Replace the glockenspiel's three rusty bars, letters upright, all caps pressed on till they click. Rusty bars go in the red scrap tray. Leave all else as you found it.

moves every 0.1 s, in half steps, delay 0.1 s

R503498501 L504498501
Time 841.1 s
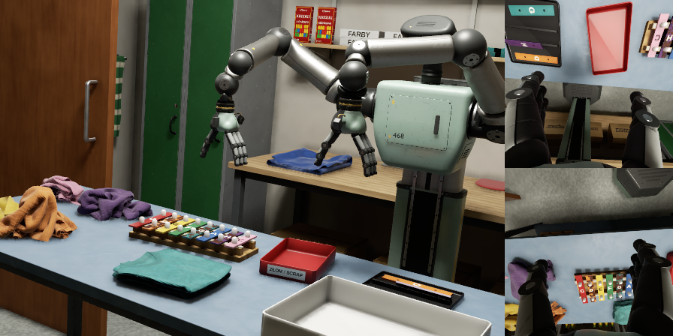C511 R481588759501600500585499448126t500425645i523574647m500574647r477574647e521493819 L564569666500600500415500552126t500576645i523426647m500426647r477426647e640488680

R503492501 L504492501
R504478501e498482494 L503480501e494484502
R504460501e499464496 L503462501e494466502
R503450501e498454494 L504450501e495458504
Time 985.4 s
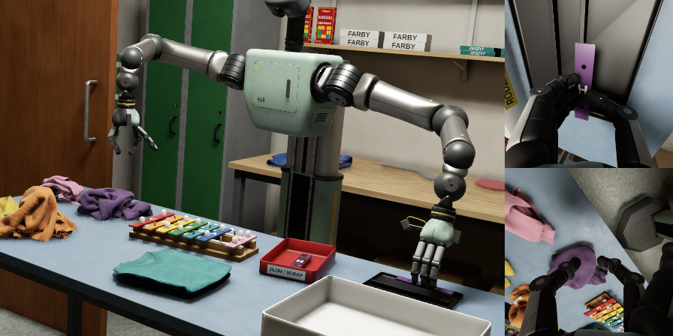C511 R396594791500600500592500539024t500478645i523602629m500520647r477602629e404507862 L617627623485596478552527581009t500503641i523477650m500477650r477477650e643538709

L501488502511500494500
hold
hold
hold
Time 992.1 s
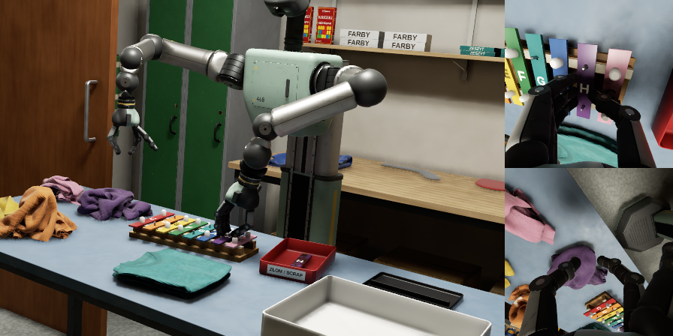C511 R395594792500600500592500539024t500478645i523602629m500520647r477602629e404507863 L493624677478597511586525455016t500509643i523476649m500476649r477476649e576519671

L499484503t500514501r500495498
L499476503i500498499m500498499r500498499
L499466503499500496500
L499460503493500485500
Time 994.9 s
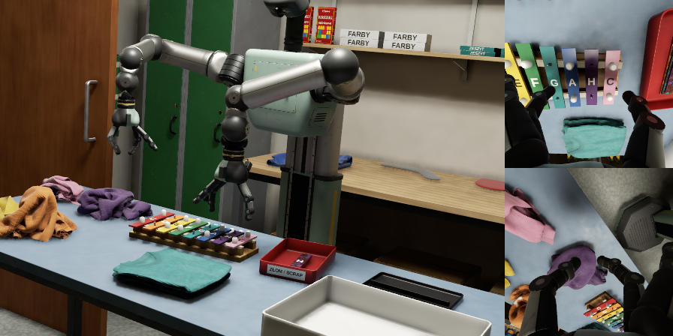C511 R395594792500600500592500539024t500478645i523602629m500520647r477602629e404507863 L490611683500600500582500443103t500562645i523397629m500441647r477397629e557506674

L486502541502528499500t500494500m500511500
L482500542500530500500t500493500m500512500
L483502544500530500500t500492500m500512500e467494509
L483502544503530501500t500491500m500512500e466494512
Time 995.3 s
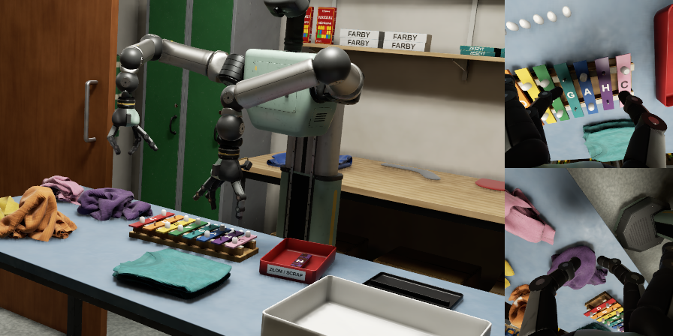C511 R395594792500600500592500539024t500478645i523602629m500520647r477602629e404507863 L486611692500600501567500426081t500555645i523397629m500456646r477397629e549506676

L483502544503530501500t500491500m500512500
L483502544501530502500t500491500m500512500
L483502544500530500500t500491500m500512500
L483502544502530499500t500491500m500512500
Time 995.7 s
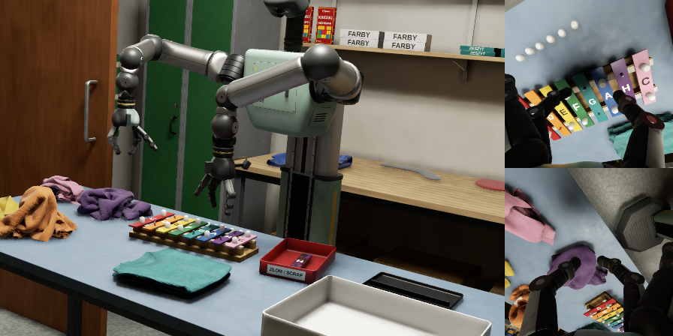C511 R395594792500600500592500539024t500478645i523602629m500520647r477602629e404507863 L482612702500600501548501412059t500546645i523397629m500469647r477397629e542505679

L485502543503530501500t500491500m500505500
L485502543501530502500t500490500m500505500
L485502543500530500500t500489500m500503500
L483502544502530499500t500488500
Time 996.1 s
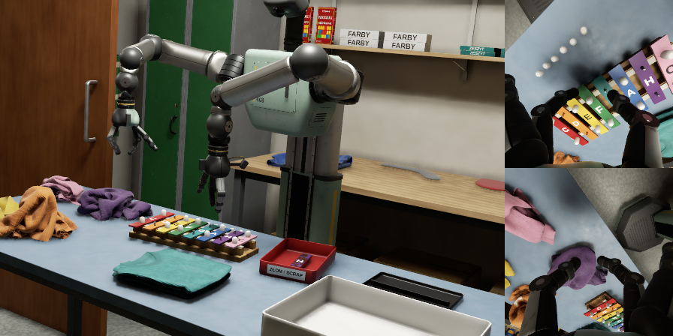C511 R395594792500600500592500539024t500478645i523602629m500520647r477602629e404507863 L478613710500600502530502405042t500537645i523397629m500477647r477397629e537505681

L483502544503530501500t500487500e463496521
L483502544501530502500t500489497i500502502m500517494r500501501
L483500544501530502500t500499499i500500501m500501500r500501500
L483502544503530501500t500498500m500498501
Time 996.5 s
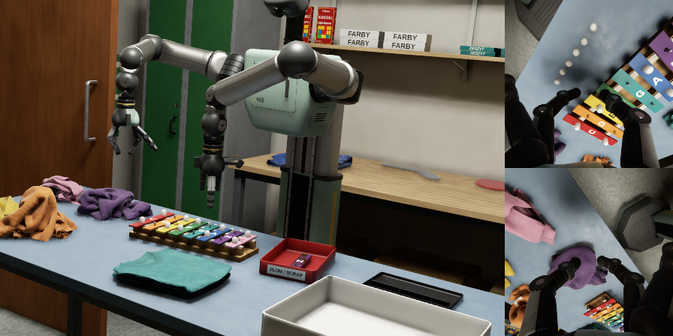C511 R395594792500600500592500539024t500478645i523602629m500520647r477602629e404507863 L474614720501600502507502400024t500524645i523398629m500482646r477397629e529504685

L484502541503530501500t500499501r500499499
L484504541501530502500r500496496
L484504541501532502500i500498498r500496496
L486510539502532499500i500498498
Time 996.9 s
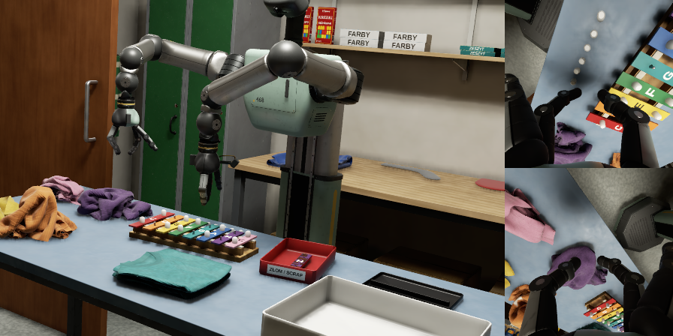C511 R395594792500600500592500539024t500478645i523602629m500520647r477602629e404507863 L470615729501600503484503401024t500522645i523399631m500481647r477400632e522505690

L487516532502530499500r500498498
L491526524501524502500
L494532519501518502500r500498498e478514516
L498534511501512502500i500497497
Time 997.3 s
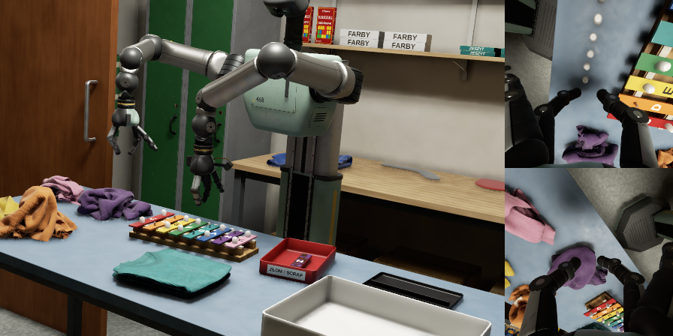C511 R395594792500600500592500539024t500478645i523602629m500520647r477602629e404507863 L466619737502600504462504408023t500522645i523399631m500480647r477401632e514508695

L502534506500508500500
L503530503500506500500
L503524501501506502500r500497498
L503518501
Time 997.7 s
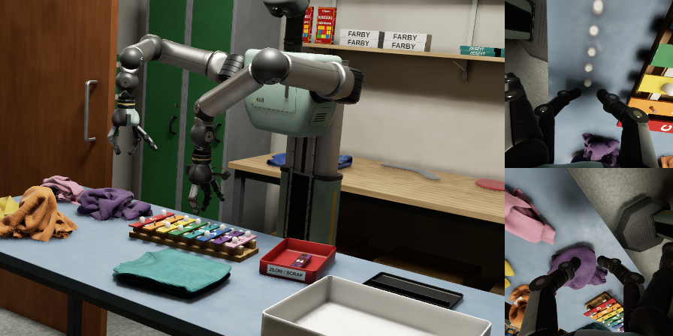C511 R395594792500600500592500539024t500478645i523602629m500520647r477602629e404507863 L466626738502600504456504410023t500522645i523399631m500480647r477402633e512511697

L504512499500502500500r500496496
L504506501500502500500r500497497
L503500501
hold
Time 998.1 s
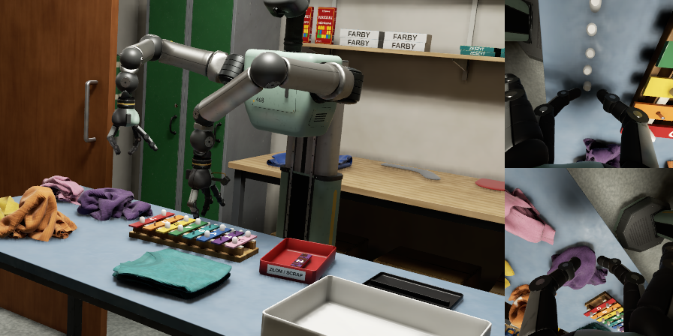C511 R395594792500600500592500539024t500478645i523602629m500520647r477602629e404507863 L466629738502600504454504411023t500522645i523399631m500480647r477399630e512513697

Lr500499499
L503500501
L504510505
L503522509
L502524506
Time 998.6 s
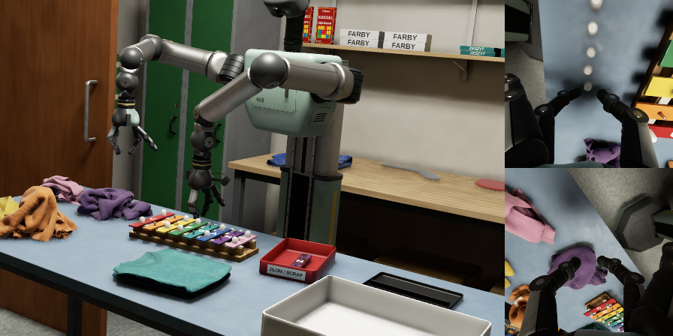C511 R395594792500600500592500539024t500478645i523602629m500520647r477602629e404507863 L466631739502600504454504411023t500522645i523399631m500480647r477398629e511515697

L503522501
L503518501
L503514501
hold
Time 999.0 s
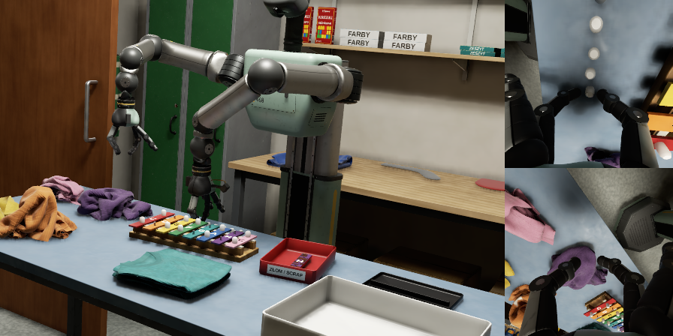C511 R395594792500600500592500539024t500478645i523602629m500520647r477602629e404507863 L466635739502600504454504411023t500522645i523399631m500480647r477398629e510518698

L504504501
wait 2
L504502501t500497500i500498498m500504500
L507500502t500496500m500505500
Lm500505500
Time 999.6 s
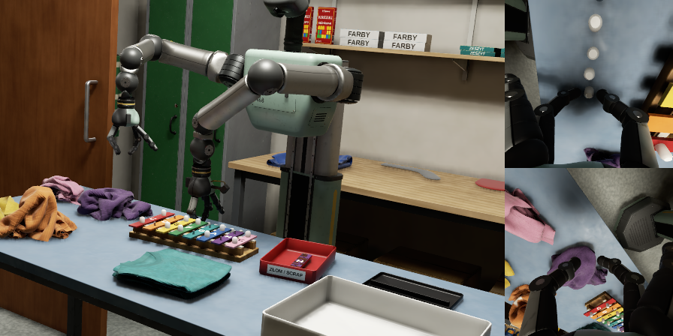C511 R395594792500600500592500539024t500478645i523602629m500520647r477602629e404507863 L466636739502600503454504411021t500520645i523400631m500482647r477398629e510518698

Lt500496501m500505500
Lt500496501m500505500
Lt500496500m500505500
Lt500499499m500502499
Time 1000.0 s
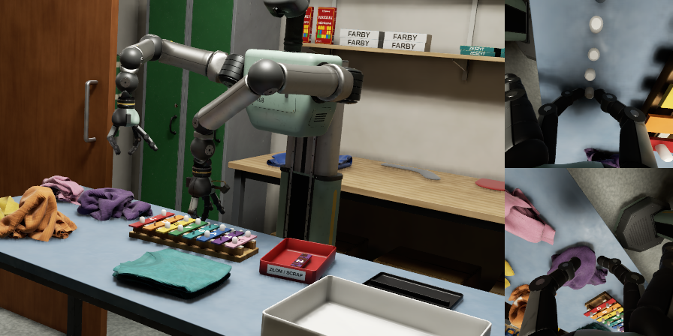C511 R395594792500600500592500539024t500478645i523602629m500520647r477602629e404507863 L466635739502600504454504411012t500517645i523400632m500487647r477397629e510518698

Lt500498499i500499499m500504498r500502502
L503500501i500500499r500504503
L503488501t500497499i500501500r500504504
L503476501m500504499r500505504
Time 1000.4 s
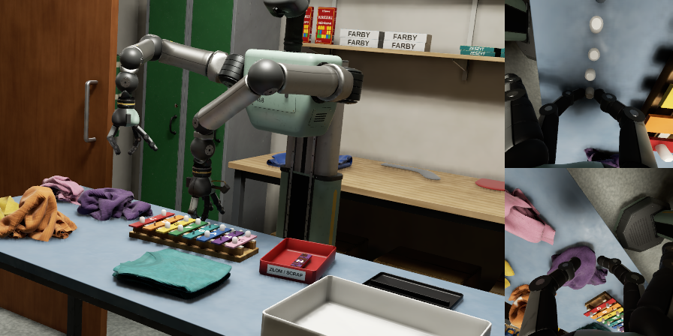C511 R395594792500600500592500539024t500478645i523602629m500520647r477602629e404507863 L466636739502600504454504411011t500517645i523401633m500487647r477399630e510518698

L502460499
L501448497e506458500
L497428492i500497497r500502501e512446498
L490416482
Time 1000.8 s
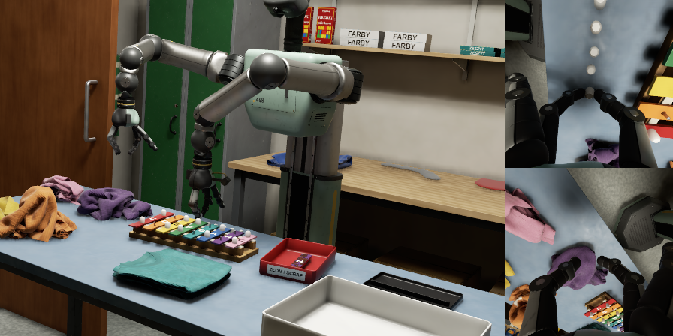C511 R395594792500600500592500539024t500478645i523602629m500520647r477602629e404507863 L466626739502600504454504411011t500517645i523405636m500488647r477404634e512509697

L469436451
L448470421
L439490407
L443500412e487506511
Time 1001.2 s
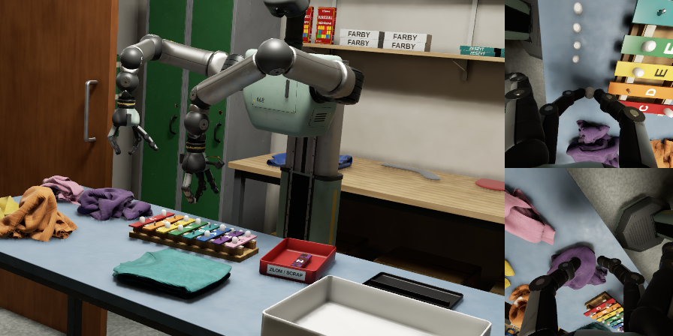C511 R396594792500600500592500539024t500478645i523602629m500520647r477602629e404507863 L459615729502600504454504411011t500517645i523407637m500488647r477405635e515504696

L460512438e482510515
L477518463
L492514484
hold
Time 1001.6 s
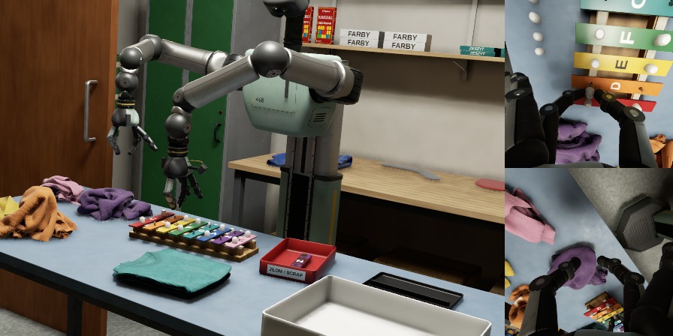C511 R395594792500600500592500539024t500478645i523602629m500520647r477602629e404507863 L449617715502600504454505411011t500517645i523407637m500488647r477405635e512506698

hold
hold
L502506506
L503516509
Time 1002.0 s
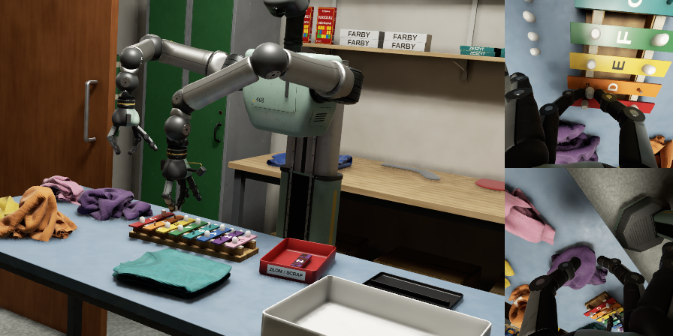C511 R395594792500600500592500539024t500478645i523602629m500520647r477602629e404507863 L449618715502600504454504411011t500517645i523407637m500488647r477405635e512507698

L503518508
L503514503
L503512501
L503512501
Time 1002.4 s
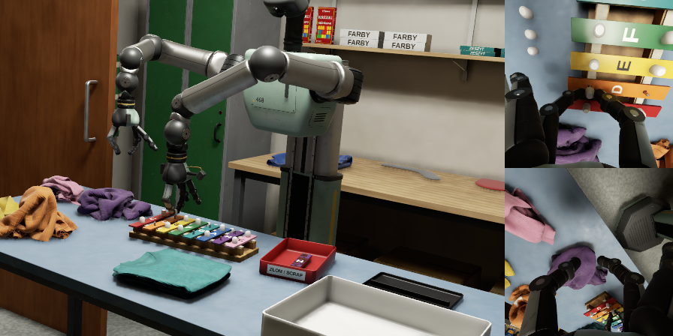C511 R395594792500600500592500539024t500478645i523602629m500520647r477602629e404507863 L449622716502600504454504411011t500517645i523407637m500488647r477405635e511509698

hold
L504502499
hold
hold
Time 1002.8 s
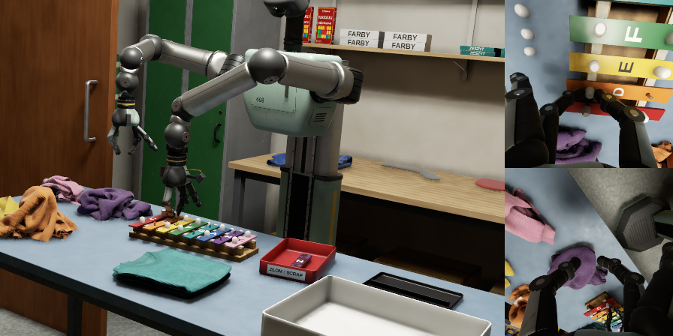C511 R395594792500600500592500539024t500478645i523602629m500520647r477602629e404507863 L449623716502600504454504411011t500517645i523407637m500488647r477405635e511511699

L503498501
hold
hold
L504498501
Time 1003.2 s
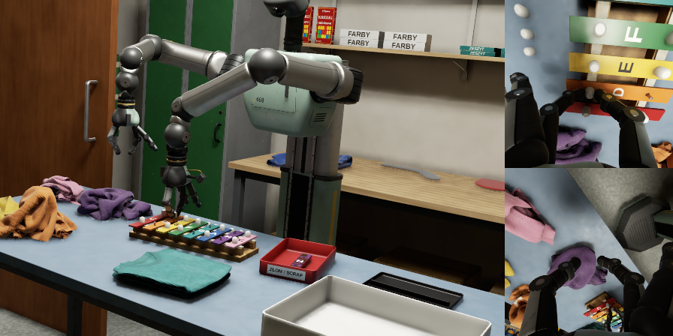C511 R395594792500600500592500539024t500478645i523602629m500520647r477602629e404507863 L449623716502600504454504411011t500517645i523407637m500488647r477405635e511511699

hold
hold
L503498501
hold
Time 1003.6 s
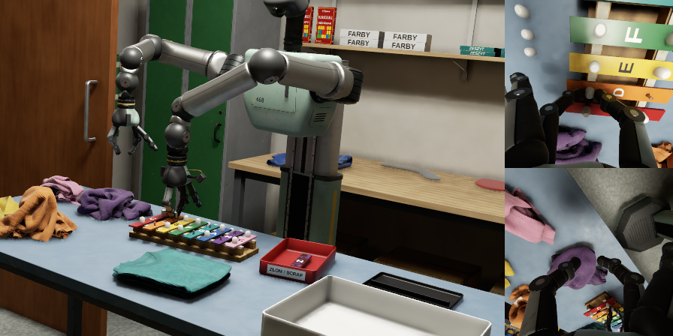C511 R395594792500600500592500539024t500478645i523602629m500520647r477602629e404507863 L449623716502600504454504411011t500517645i523407637m500488647r477405635e511511698

Lt500499500i500497498m500502499
L503496501t500499500i500499500m500499500
Lt500501500
L504496501m500499500
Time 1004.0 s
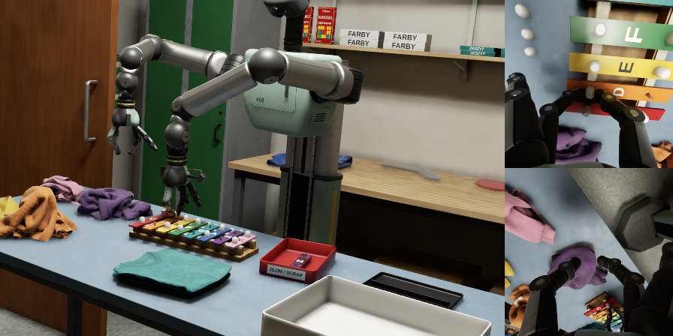C511 R395594792500600500592500539024t500478645i523602629m500520647r477602629e404507863 L449623716502600504454504411013t500517645i523406637m500486647r477405635e511510698

L504496501t500502500i500501501m500499500
Li500503502m500498500
Lt500505500i500501501m500495500
Li500495496m500494500r500496497
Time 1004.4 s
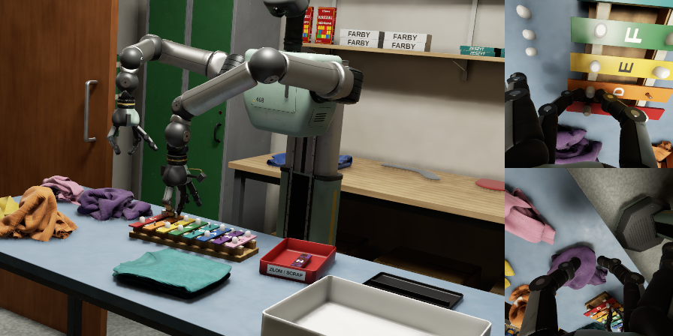C511 R395594792500600500592500539024t500478645i523602629m500520647r477602629e404507863 L449623716502600504454504411017t500519645i523408638m500485647r477405635e511510698

Lt500503500i500492493r500494496
L502496499t500501500i500494495r500494496
L502482499i500493494r500496497
L503468501i500493494
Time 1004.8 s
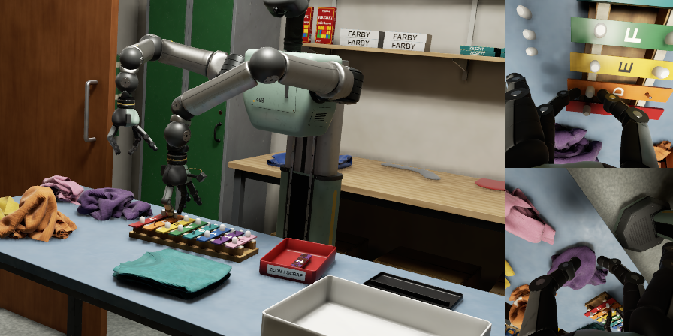C511 R395594792500600500592500539024t500478645i523602629m500520647r477602629e404507863 L449622716502600504454504411024t500522645i523404635m500480647r477399631e511510698

L511460507500506500500i500496497r500499499
L522462516500512500500i500497498
L546476535500524500500
L567490555500536500500r500498498
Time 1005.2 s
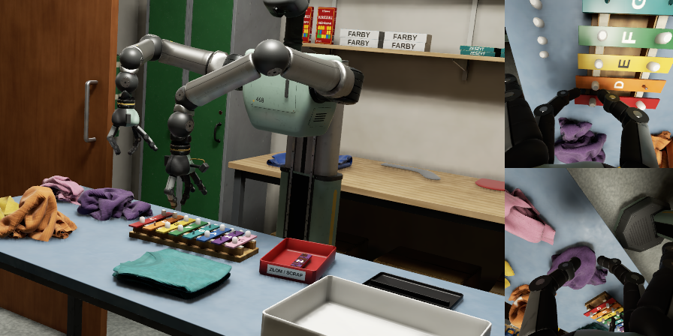C511 R395594792500600500592500539024t500478645i523602629m500520647r477602629e404507863 L454615720502600504446504416024t500522645i523398630m500480647r477399631e514503697

L580498568500542500500e516476492
L584506569500544500500e508482499
L570532557500540500500e496506501
L549558540502534499500e484532503
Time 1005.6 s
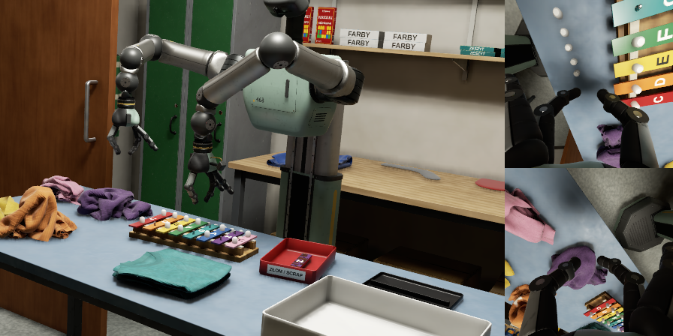C511 R395594792500600500592500539024t500478645i523602629m500520647r477602629e404507863 L470617733503600502422503437024t500522645i523399630m500480647r477399631e516500696

L527564523502522499500e480540504
L511550507500512500500
L504528501
hold
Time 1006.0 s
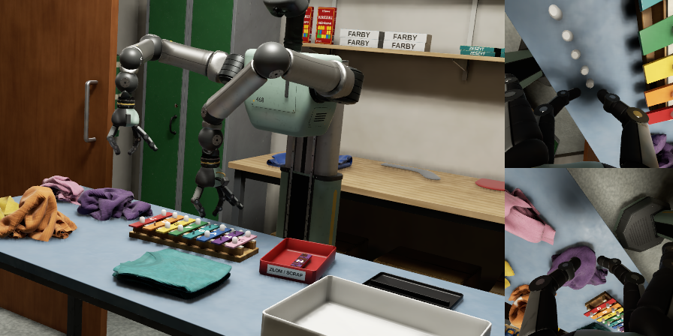C511 R395595792500600500592500539024t500478645i523602629m500520647r477602629e404507863 L473628736504600502416504446024t500522645i523399630m500480647r477399631e513507697

hold
hold
L502516499
L504534499
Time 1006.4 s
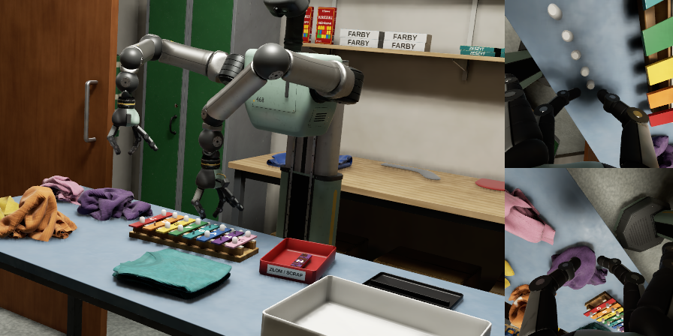C511 R395594792500600500592500539024t500478645i523602629m500520647r477602629e404507863 L473630736504600502416504446024t500522645i523399630m500480647r477399631e513508697

L504534499
L502524499
L503512501
hold
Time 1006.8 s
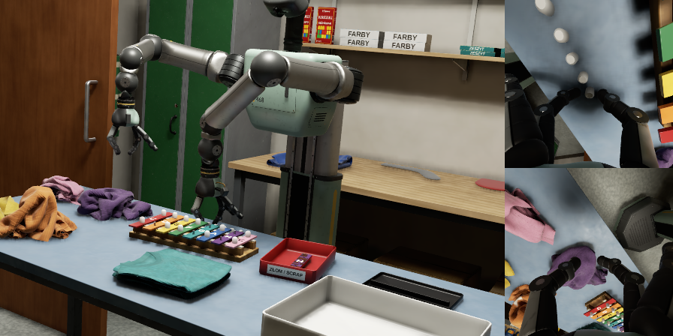C511 R395594792500600500592500539024t500478645i523602629m500520647r477602629e404507863 L473636736504600502416504446024t500522645i523399630m500480647r477399631e512513697

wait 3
L502500499
hold
hold
L504502499
L504504499
L504504499
hold
hold
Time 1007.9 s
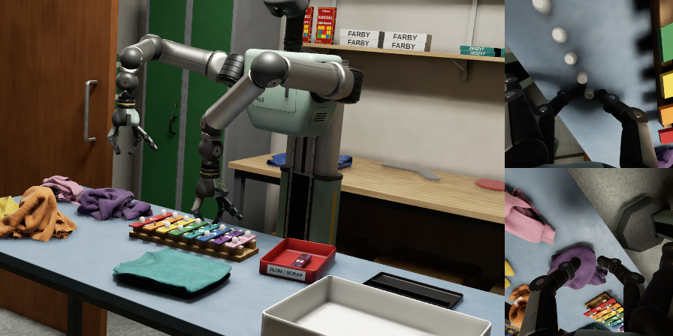C511 R395594792500600500592500539024t500478645i523602629m500520647r477602629e404507863 L473636736503600502416504446023t500521645i523399630m500480647r477399631e512513697

L504504501t500497500m500505499r500499499
Lt500496500m500506499
L505502503m500506500
Lt500496500m500505500r500498498
Lt500496500m500504500
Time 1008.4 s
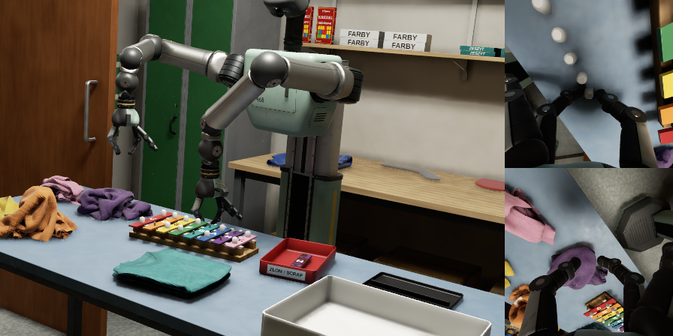C511 R395594792500600500592500539024t500478645i523602629m500520647r477602629e404507863 L473636736503600502416503446014t500518644i523399630m500486647r477400631e512513697

Lm500505500
Lt500501500m500501499
Lt500499500i500501500m500503499r500499499
L504500501i500501501m500503498r500500499
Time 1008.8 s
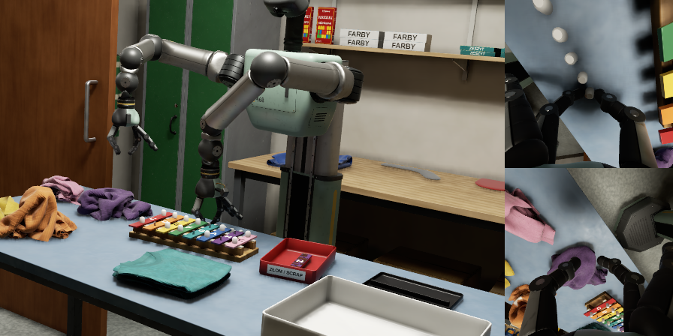C511 R395594792500600500592500539024t500478645i523602629m500520647r477602629e404507863 L473636736503600502416504446012t500517645i523399631m500487647r477400632e512513697

L504490501t500498500i500502501m500504499r500501500
L504478501
L502462499t500497499r500499499
L500446500502498499500i500503502
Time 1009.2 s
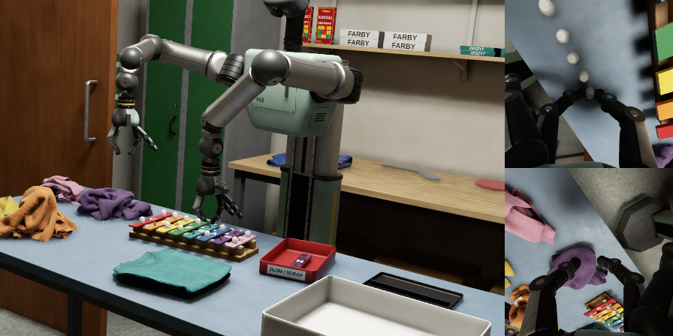C511 R395594792500600500592500539024t500478645i523602629m500520647r477602629e404507863 L474633736503600502416504446012t500517645i523402633m500488647r477405635e512511697

L498426494502494499500e518446498
L489414485500490500500
L464434457500482500500
L442468429500472500500
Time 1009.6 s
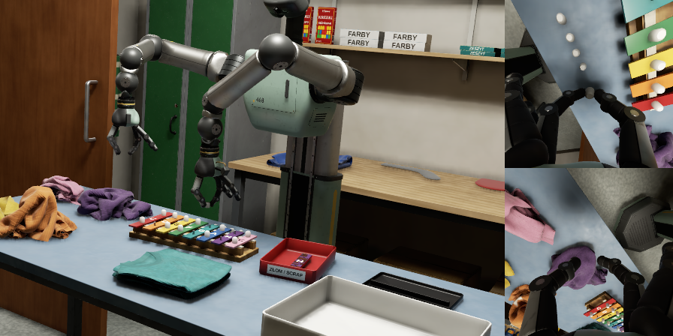C511 R395594792500600500592500539024t500478645i523602629m500520647r477602629e404507863 L470616732503600503420504440011t500517645i523404634m500488647r477405636e517499695

L429490410500470500500
L426498407499470498500
L427500409499472498500e472522518
L428500412498472501500e466524524
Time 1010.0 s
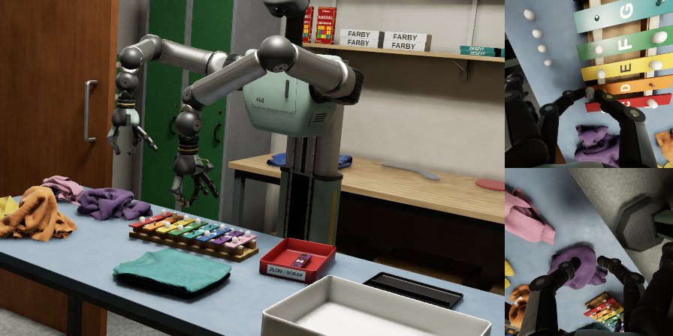C511 R395594792500600500592500539024t500478645i523602629m500520647r477602629e404507863 L453615712504600504436506423011t500517645i523405635m500488647r477405636e515503696

L428498412499472503500e461536528
L433500419499474503500e461550528
L452510438498480501500e463556527
L473518463498486501500e472550522
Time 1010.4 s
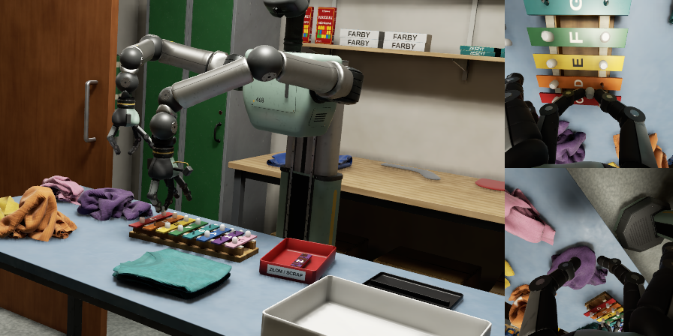C511 R395594792500600500592500539024t500478645i523602629m500520647r477602629e404507863 L439616696503600505451505413011t500517645i523405635m500488647r477405636e507512702

L490512484
L501502496
hold
hold
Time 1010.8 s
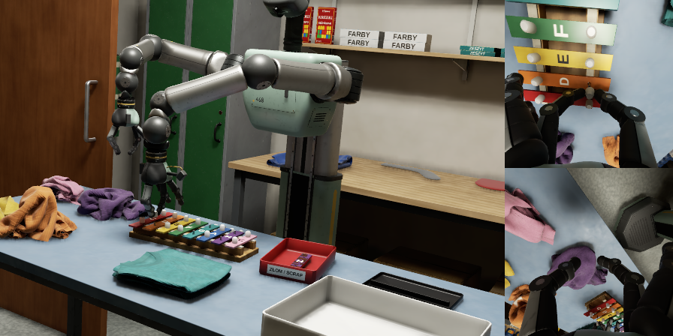C511 R395594792500600500592500539024t500478645i523602629m500520647r477602629e404507863 L438617694502600504454505411011t500517645i523405635m500488647r477405636e506515703

L503510501
L501520504
L503522503
L503516503
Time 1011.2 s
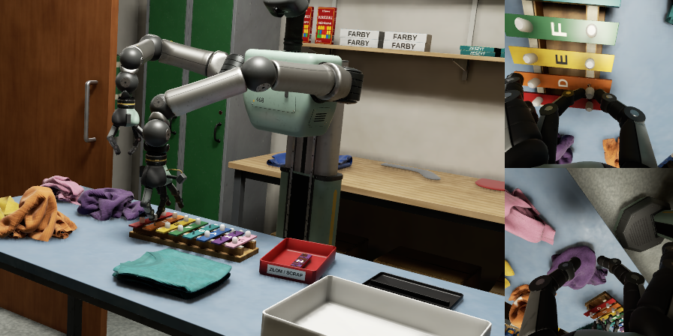C511 R395594792500600500592500539024t500478645i523602629m500520647r477602629e404507863 L437621694502600504454505411011t500517645i523405635m500488647r477405636e505517704

L504512501
L504512501
hold
hold
